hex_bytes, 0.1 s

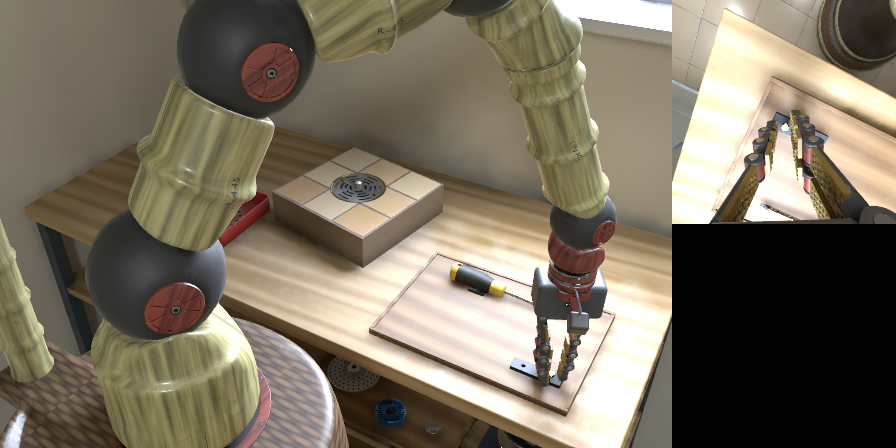R 303 813 762, 0 100 0, -100 0 9, 17. Base. Camera 849, -2 57 82, 100 3 0

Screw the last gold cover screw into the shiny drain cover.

800800800800800800EFC800800800
